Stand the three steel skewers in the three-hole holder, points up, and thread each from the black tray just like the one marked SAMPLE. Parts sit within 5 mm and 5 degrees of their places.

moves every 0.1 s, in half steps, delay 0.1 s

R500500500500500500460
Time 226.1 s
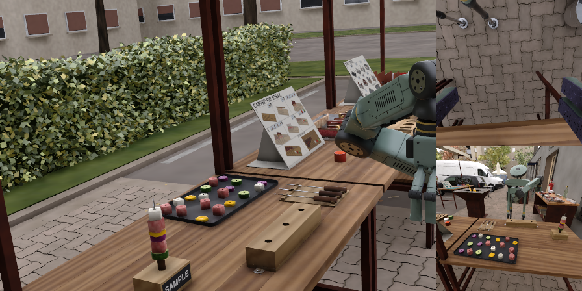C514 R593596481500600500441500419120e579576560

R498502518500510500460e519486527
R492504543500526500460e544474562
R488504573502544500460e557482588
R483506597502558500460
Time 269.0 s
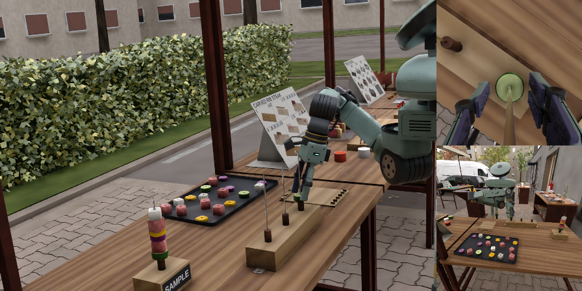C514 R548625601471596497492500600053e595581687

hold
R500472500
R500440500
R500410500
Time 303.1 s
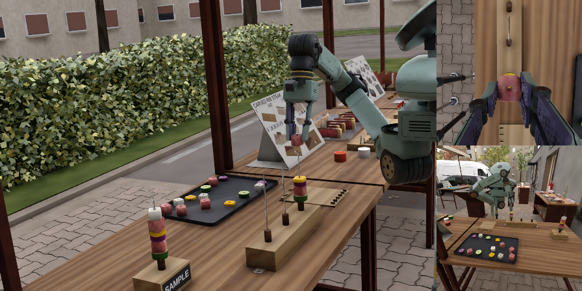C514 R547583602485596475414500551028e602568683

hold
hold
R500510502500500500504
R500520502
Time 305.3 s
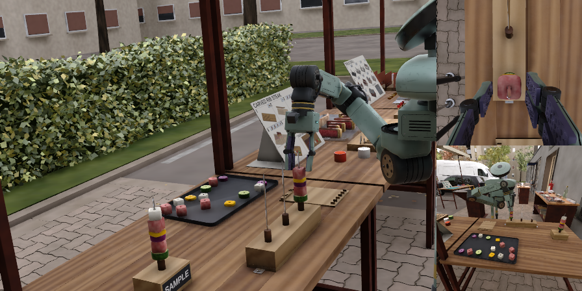C514 R547603602485596475414500551044e603578688

R496406512500500500496
R489420539
R481444568
R474474593
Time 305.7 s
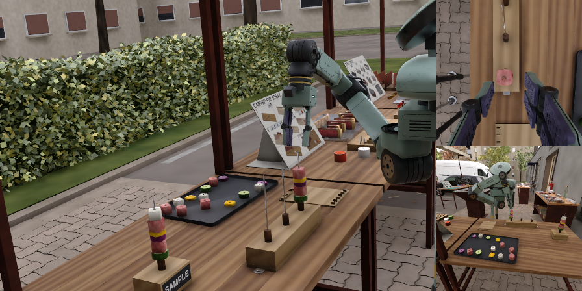C514 R546586607485596475414500551040e603571685

R470496603500502500500
R470514605
R470528603e527540522
R471542597e542522516
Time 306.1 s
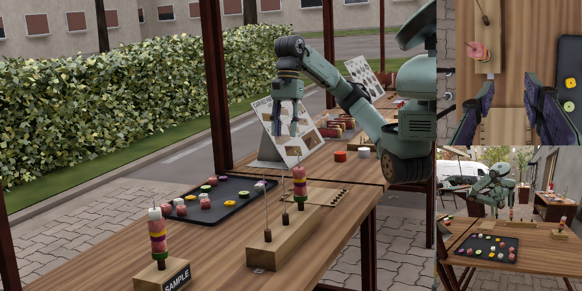C514 R540586628485595474414501551040e607578689

R474552591502502500500e547516512
R474560589e549512511
R476568588e539522511
R477568584502502500500
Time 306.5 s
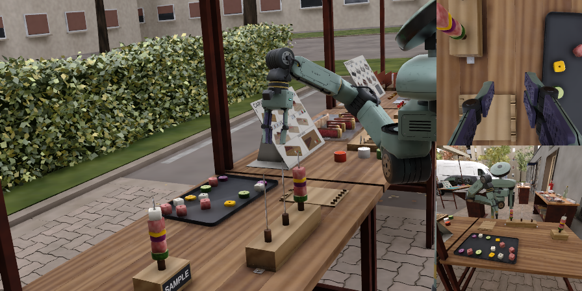C514 R534598649485596474415501552040e617584693

R477570584
R475568583e521520507
R475568583502502502500e520514505
R477566582e511522506
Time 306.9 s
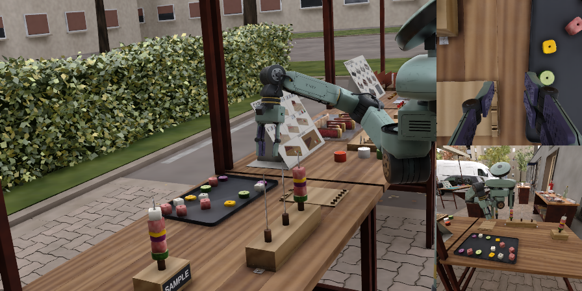C514 R529611664485596475415501553040e619589694

R477568582
R477564580500502500500
R478556572
R483544554502502500500
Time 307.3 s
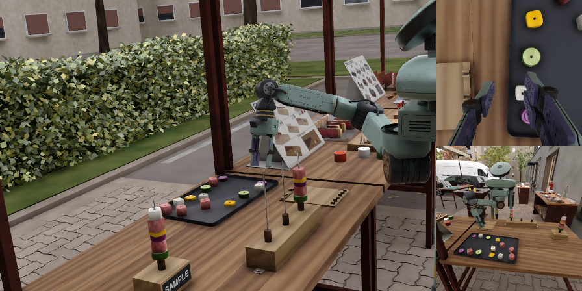C514 R525624681485595474416501554040e620595696

R489530535
R494514517
hold
hold
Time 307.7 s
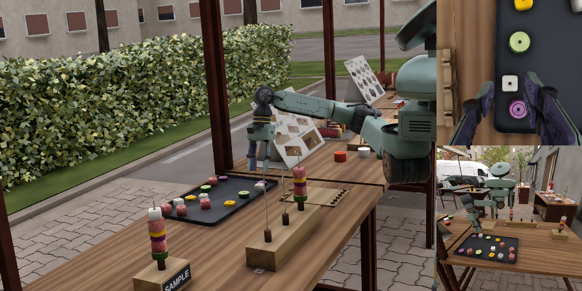C514 R523630687485596475416500554040e618599696

hold
hold
R500518500
R500538500
R500550500
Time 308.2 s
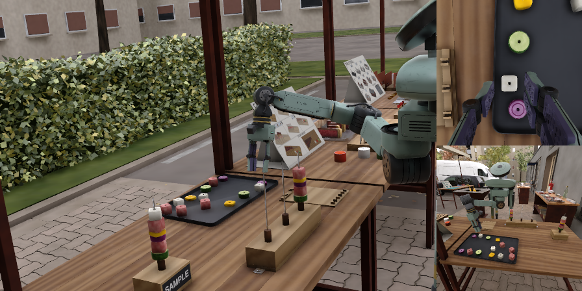C514 R523631687484596476416500554040e618599696

R500548500
R502540500
R500528500
R500514502
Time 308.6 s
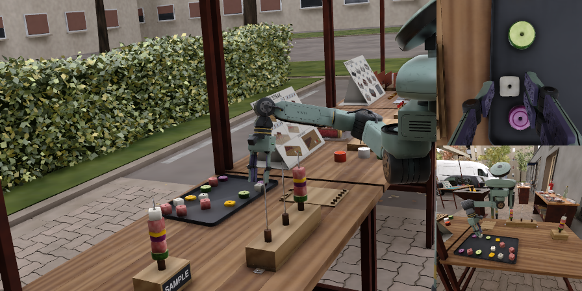C514 R523641687484596475416500554040e620605697

hold
R500500500
R500500498500498500460
hold
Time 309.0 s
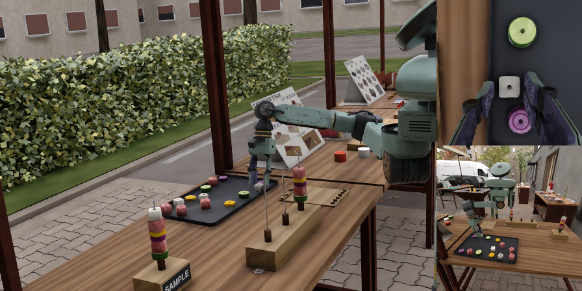C514 R523642687484596475416500554040e620605697

R500500500500500500500
hold
hold
hold
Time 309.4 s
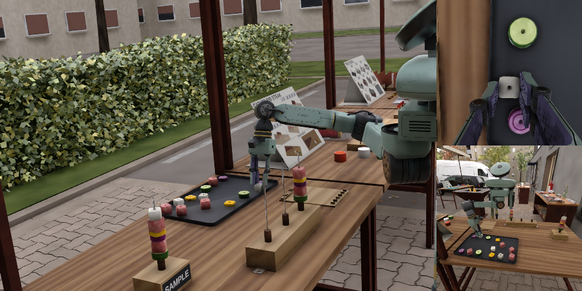C514 R523642687484596475416500554028e620605697

hold
hold
hold
hold
R500472498
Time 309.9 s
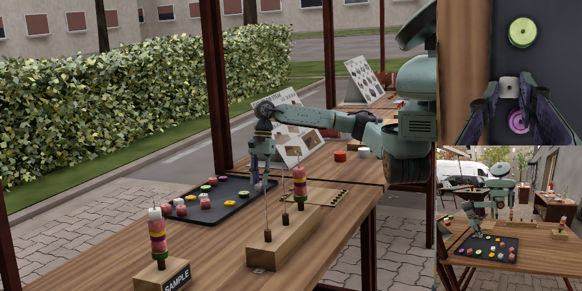C514 R523642687484596475416500554027e620605697

R501444494
R507420477
R514412453
R519416434
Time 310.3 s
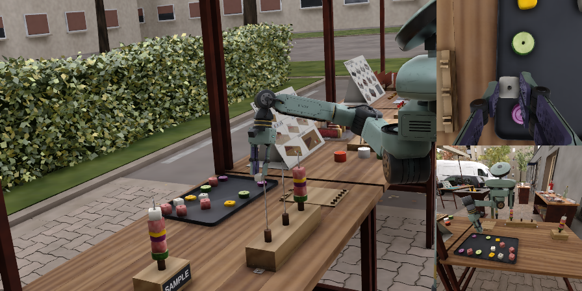C514 R524630684484596476416500554027e619600697

R523424420500498500500
R524432412
R524434410498498500500
R524432410
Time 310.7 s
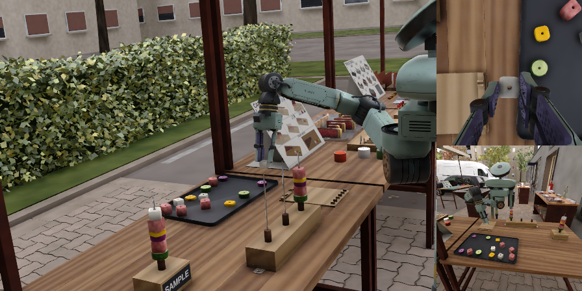C514 R528615668484596476415499553027e621591695

R526434413
R526434411498498500500
R524434410
R524434410
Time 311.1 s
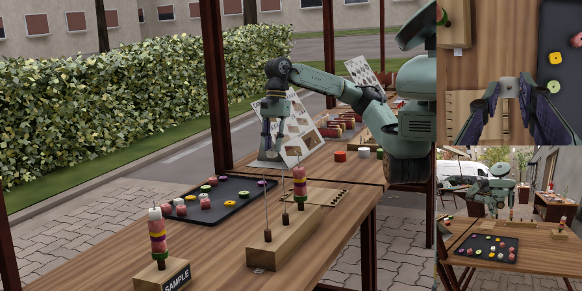C514 R534599647484596476415499552027e620580691

R524432410498498498500
R526434411
R524438410498498500500
R527448405e466470481
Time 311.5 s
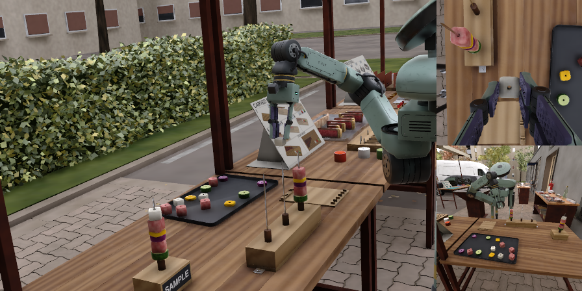C514 R539587631485596476414500552027e618572687

R528460399e456478484
R527480401e443494488
R526496407498498500500e437504490
R522504428e440514494
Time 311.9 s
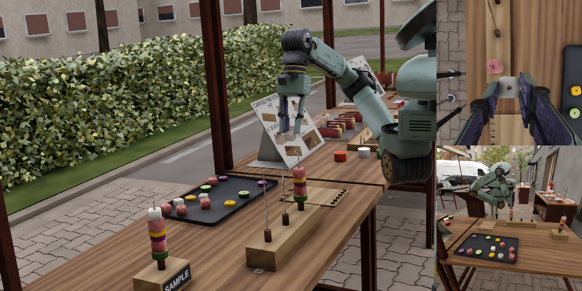C514 R545581611485596476414499551027e610566683

R512506453e462506495
R507504477
hold
R500500500
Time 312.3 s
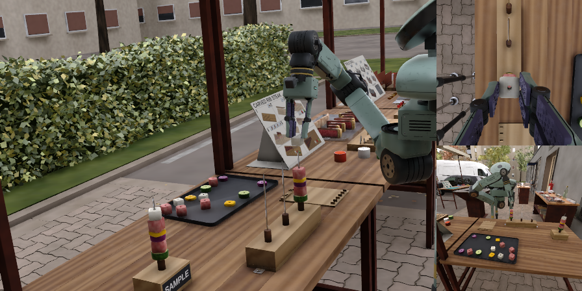C514 R547581602485596475414500551027e601567682

R498500500
hold
hold
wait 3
R500510500
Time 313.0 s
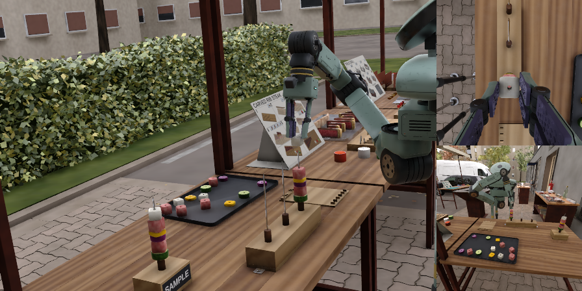C514 R547582602485596475414500551027e601567682

R500522500
R500528500
R500530500
R500544500
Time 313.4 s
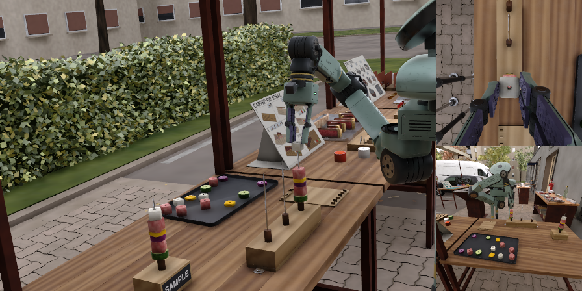C514 R547586602485596475414500551027e602569683

R500558500
R500554500
R500538500500500500514
R502520500
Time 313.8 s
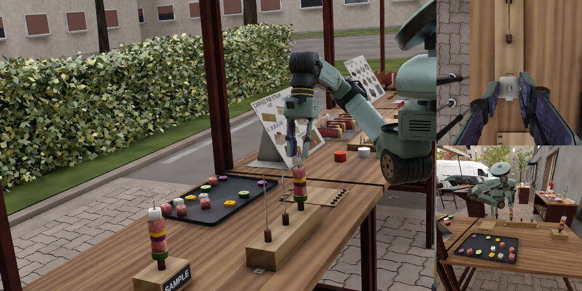C514 R547597602485596475414500551028e602574686

hold
R500500500
hold
hold
R500476500
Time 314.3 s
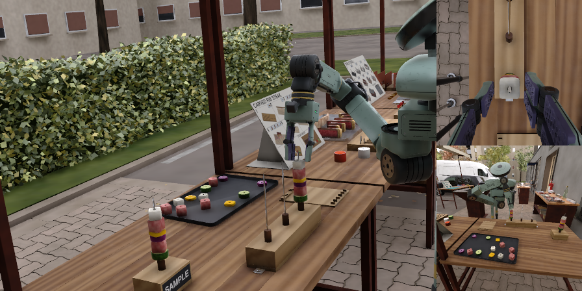C514 R547598602485596475414500551041e602575687

R497450506
R486434526
R473436549500498500511
R460458573
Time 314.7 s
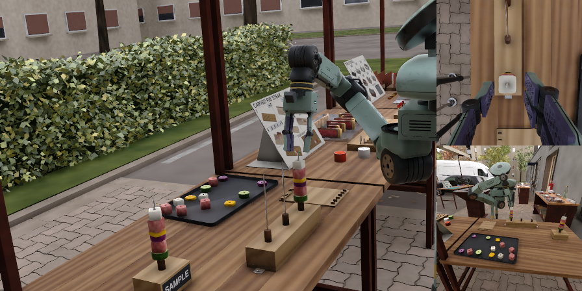C514 R545588605485596475414500551041e602572685

R452486588
R449510594
R449524594
R452540588
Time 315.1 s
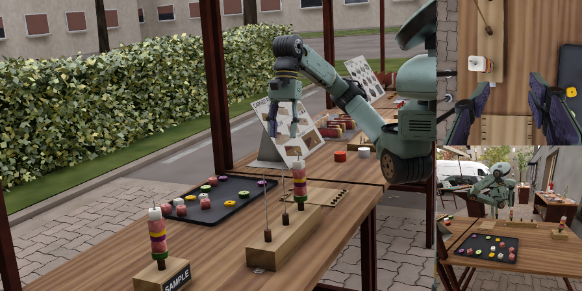C514 R536585623485595474413500550052e602578688

R455552583e516528514
R457564579502500500500e527518512
R462570574e520526513
R465574570
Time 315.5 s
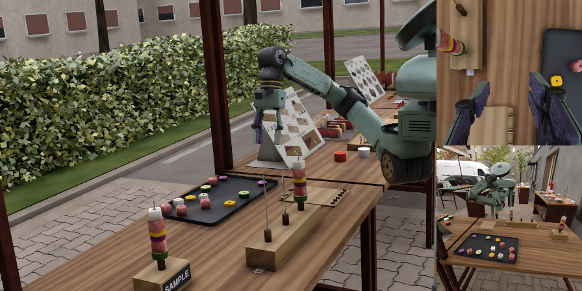C514 R527596640486596474413501550052e605584691

R463578570
R463576568e513518508
R463576570e511512506
R464574572
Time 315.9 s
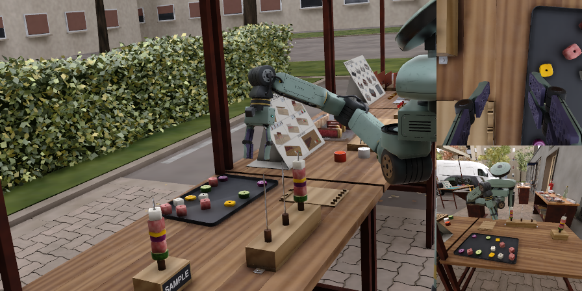C514 R520610652486595474413501550052e606590693

R463574568
R463572566
R468562556502498500500
R476548545
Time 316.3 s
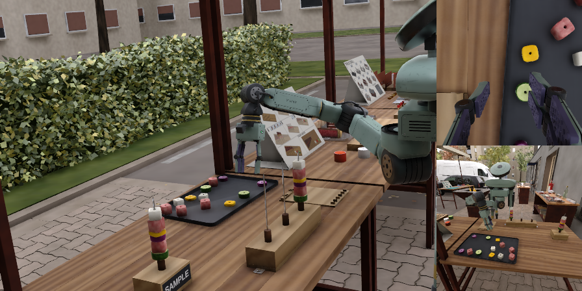C514 R511627668486596474413501550052e604598694

R484532530
R492516513
R497504504
hold
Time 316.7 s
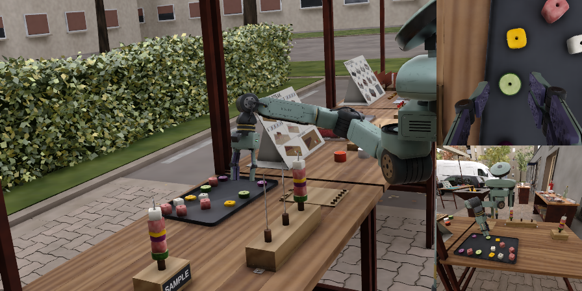C514 R509633673486596474413501549052e603600695

hold
hold
R500518500
R500538500
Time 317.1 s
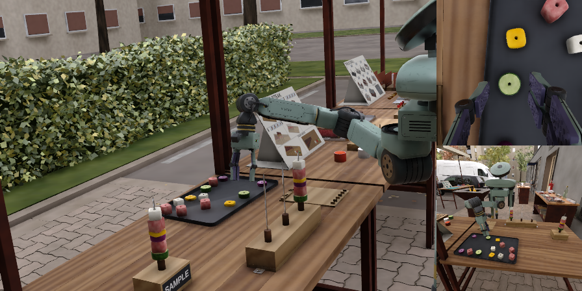C514 R509634673486596475413500549052e604601695

R500550500
R500548502
R500540500
R500530500
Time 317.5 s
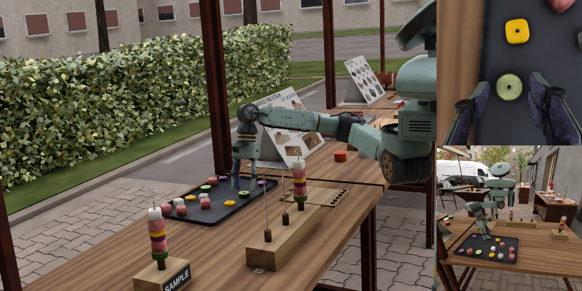C514 R508642673486596475413500549052e604605695

R500514500
hold
hold
R500500500500500500460
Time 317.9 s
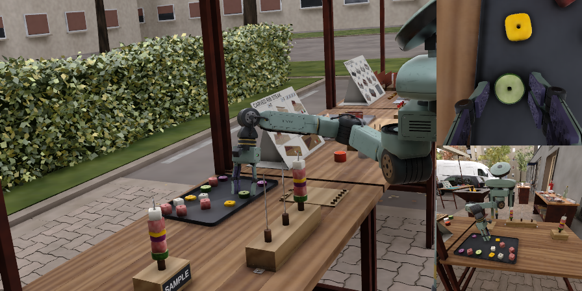C514 R509645673486596475413500549052e605607696

R500500500500500500460
R500500500500500500460
R500500500500500500460
R500500500500500500461
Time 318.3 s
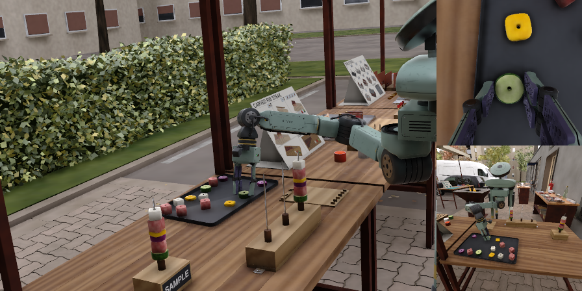C514 R509645673486596475413500549039e605607696

hold
hold
hold
hold
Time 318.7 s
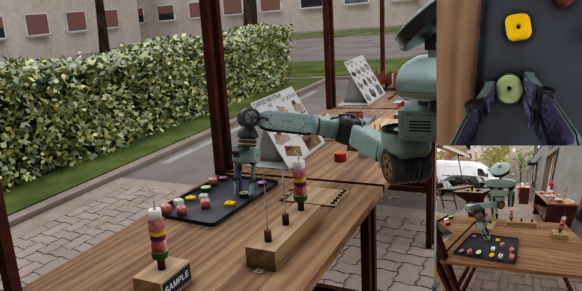C514 R509645673486596475413500549036e605607696

hold
R500474498
R503446494500502500500
R505420476500506500500
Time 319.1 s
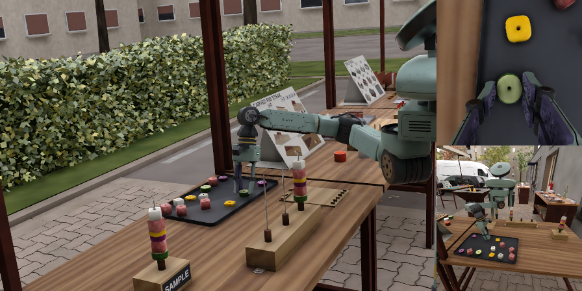C514 R509642673486596475413500549034e605606695

R512416453500510500500
R517420432500516500500
R521432416500520500500
R524440410498520500500
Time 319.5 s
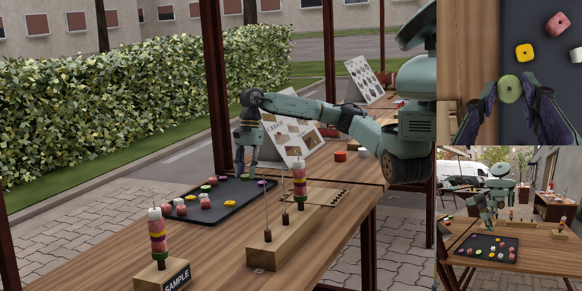C514 R512624660483596477419499559034e606594694

R524442410498520500500
R524440410498520500500
R523440406498520500500
R522442408498520500500
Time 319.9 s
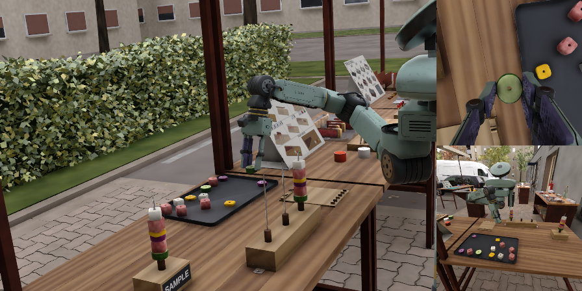C514 R516613644480596479427499569034e606586692

R522442412498520500500
R524440410498520500500e473462478
R524440408498520500500e452480480
R522442410500520500500e449480475
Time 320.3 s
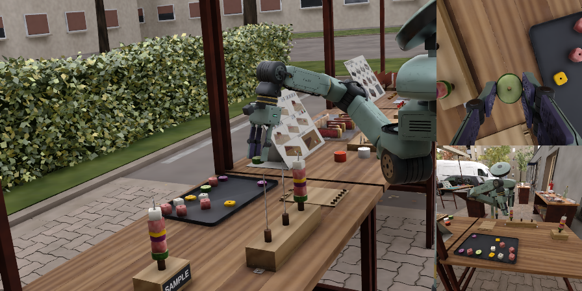C514 R521601625477596482438500579034e604576687

R522444410500520498500e446470467
R524444410500520498500e444468462
R524446408498520500500e437472457
R525456402498522500500e432474451
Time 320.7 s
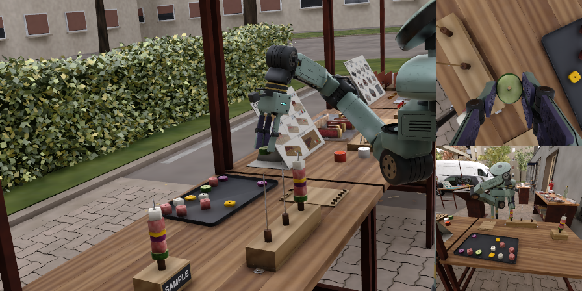C514 R526589606475596486450500587034e593570681

R525468400500522500500e439470445
R525486402500520500500e441472444
R524498408500516500500e445480446
R517506432498512500500e451496459
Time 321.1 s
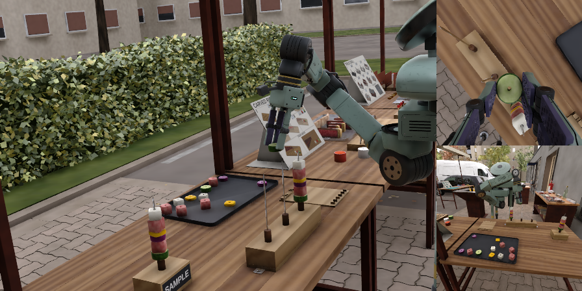C514 R532583584473596491465499594034e577563667

R512506453498508500500e456508470
R505504478e472510484
R501502492
hold
